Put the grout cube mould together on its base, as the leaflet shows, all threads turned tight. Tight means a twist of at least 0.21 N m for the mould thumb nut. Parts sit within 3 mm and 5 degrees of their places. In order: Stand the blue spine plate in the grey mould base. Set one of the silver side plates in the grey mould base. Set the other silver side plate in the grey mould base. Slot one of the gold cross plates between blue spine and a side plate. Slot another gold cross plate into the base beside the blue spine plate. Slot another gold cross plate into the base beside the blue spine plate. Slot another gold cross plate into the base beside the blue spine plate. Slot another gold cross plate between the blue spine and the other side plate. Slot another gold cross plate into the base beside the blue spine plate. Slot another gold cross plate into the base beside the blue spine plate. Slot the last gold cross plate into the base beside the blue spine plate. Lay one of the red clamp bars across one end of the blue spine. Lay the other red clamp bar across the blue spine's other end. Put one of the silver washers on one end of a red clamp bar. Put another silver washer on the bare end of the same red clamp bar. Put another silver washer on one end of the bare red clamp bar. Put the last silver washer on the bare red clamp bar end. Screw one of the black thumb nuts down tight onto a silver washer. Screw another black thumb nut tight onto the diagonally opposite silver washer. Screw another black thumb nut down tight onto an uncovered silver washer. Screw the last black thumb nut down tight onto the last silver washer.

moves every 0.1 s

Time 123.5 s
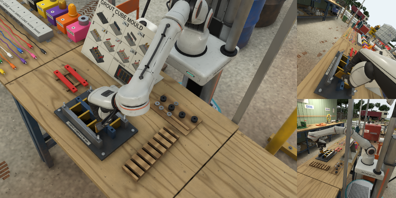C550 R469723408496600505433493574000t521554676i523577678m509564589r486560580l469559572e540639476

R499514503
R500506502
R500500502500500500500
hold
hold
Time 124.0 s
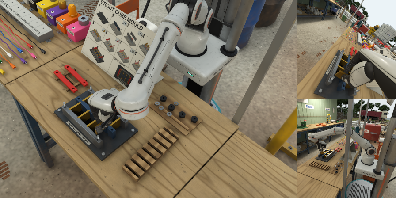C550 R469726408495600506433493574000t521554676i523577678m509564589r486560580l469559572e539640475

R499500501
R499502501500501499500
R499504501
R499504501
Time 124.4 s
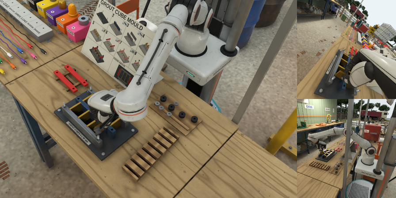C550 R469728408496600506434493575000t521554676i523577678m509564589r486560580l469559572e539641474

R500504502
hold
hold
R500498501
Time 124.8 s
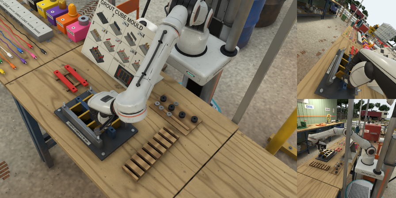C550 R469729408496600506434493575000t521554676i523577678m509564589r486560580l469559572e538642474

hold
R500500501
R500506501
R500514502
